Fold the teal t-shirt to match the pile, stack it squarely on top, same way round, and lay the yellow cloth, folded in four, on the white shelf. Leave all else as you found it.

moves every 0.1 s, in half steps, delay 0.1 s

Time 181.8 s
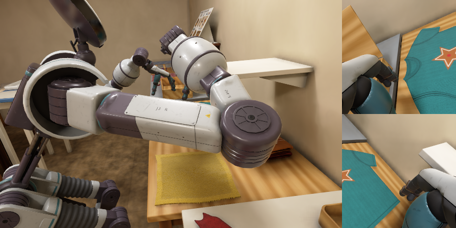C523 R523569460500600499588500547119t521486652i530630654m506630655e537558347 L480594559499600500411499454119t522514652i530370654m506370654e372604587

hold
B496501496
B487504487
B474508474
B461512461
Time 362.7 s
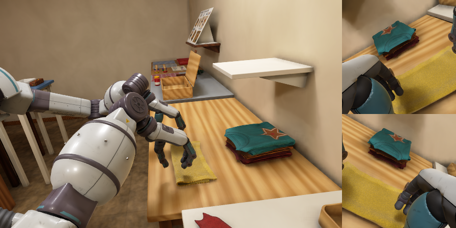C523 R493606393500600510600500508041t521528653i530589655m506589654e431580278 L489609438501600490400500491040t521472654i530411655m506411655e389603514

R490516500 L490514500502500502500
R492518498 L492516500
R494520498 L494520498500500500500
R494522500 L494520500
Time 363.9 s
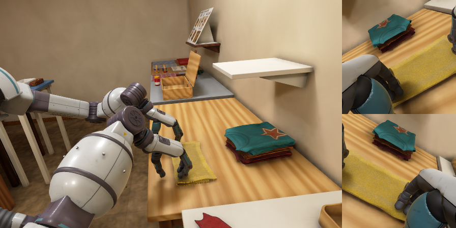C523 R490616393499600509600500508041t521528653i530589655m506589654e428584276 L486618438501600491400500492040t521472654i530411655m506411655e384606516

R492500500 L496500500
R492498500 L496500500
R492498498 L494500500
R492500498 L492500500
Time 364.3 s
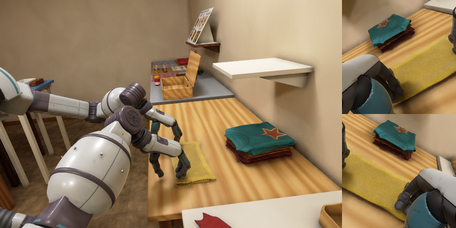C523 R488616393499600509600500508041t521528653i530589655m506589654e428584276 L486618438501600491400500492040t521472653i530411655m506411655e384607516

R490500500 L492500498
R490500500 L494500498
R490500500 L494500498
R490500500e500494496 L494500500
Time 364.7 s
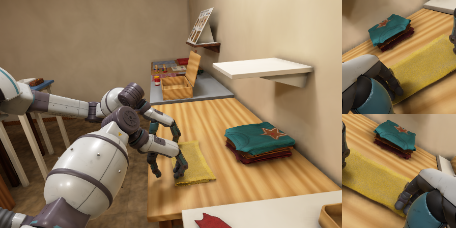C523 R486616393499600509600500508041t521528653i530589655m506589654e428585275 L484617437501600491400500492040t521472653i530411655m506411655e383607517

R492500500 L494500500
R492500498 L494500500
R492500498 L494500500
R494500500 L496500500
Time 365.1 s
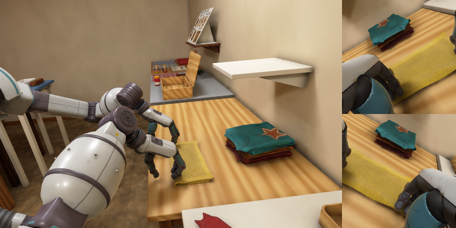C523 R484616392499600509600500508041t521528653i530589655m506589654e427584275 L483617437501600491400500492040t521472654i530411655m506411655e382607517

hold
hold
hold
R500496500 L500496500
R500492500500500498500 L500492500
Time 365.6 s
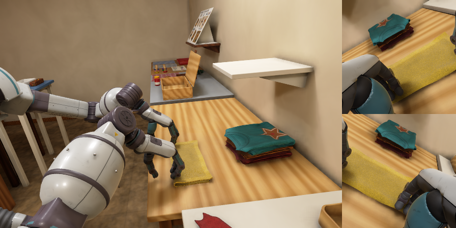C523 R484616392499600509600500508041t521528653i530589655m506589654e427584274 L482617437501600491400500492040t521472653i530411655m506411655e382607517

R500488500 L500490500500502500500
R498488498500500498500 L500488500
R498488498 L500488500500502500500
R498488500502500498500 L500488498500504500500
